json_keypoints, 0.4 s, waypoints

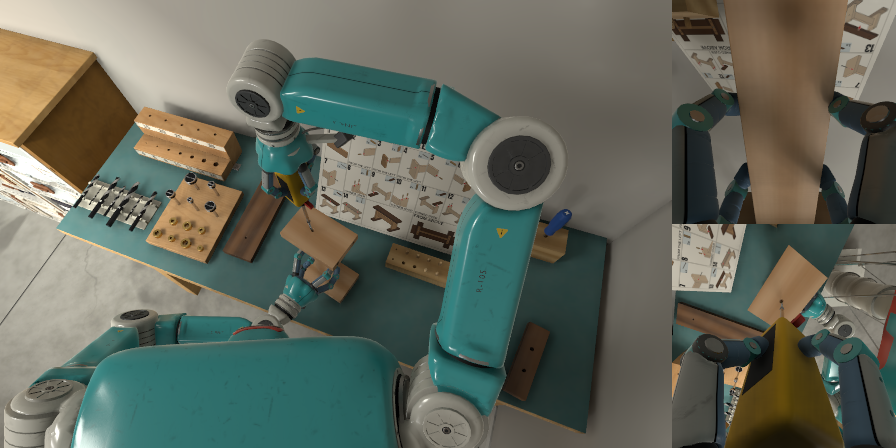R 377 -75 482, -1 0 -100, -68 74 0, 34, tips 0 -25 121, 24 0 122, 0 23 122, -24 0 122. L 369 -93 139, 79 -62 0, 44 56 -71, 79, tips 0 47 123, 45 0 122, 0 -45 122, -48 0 122. Base. Camera 28 -166 1025, 44 4 -90, -4 -100 -7
{"right": {"points": [378.1, -75.0, 602.0, 395.6, -95.3, 481.9, 358.8, -55.2, 482.1], "thumb": [0.0, -25.1, 121.3], "index": [24.1, 0.0, 121.7], "middle": [0.0, 22.7, 122.0], "ring": [-23.9, 0.0, 121.9]}, "left": {"points": [274.5, -18.8, 139.3, 390.4, -65.6, 104.2, 347.1, -120.7, 174.1], "thumb": [0.0, 47.5, 122.6], "index": [45.0, 0.0, 122.3], "middle": [0.0, -44.9, 122.4], "ring": [-47.8, 0.0, 122.5]}, "base": [0.0, 0.0, 0.000]}

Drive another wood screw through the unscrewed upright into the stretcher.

{"right": {"points": [378.7, -76.5, 599.2, 391.2, -91.4, 479.2, 364.6, -62.3, 479.3], "thumb": [0.0, 12.9, 91.3], "index": [-23.9, 4.0, 74.7], "middle": [0.0, -25.3, 67.1], "ring": [24.1, 3.0, 72.9]}, "left": {"points": [274.3, -19.1, 139.9, 386.9, -69.9, 110.0, 350.1, -116.9, 169.1], "thumb": [0.0, 7.4, 109.6], "index": [-13.9, -8.0, 83.4], "middle": [7.0, 14.9, 84.4], "ring": [5.2, -5.0, 96.5]}, "base": [0.0, 0.0, -0.001]}
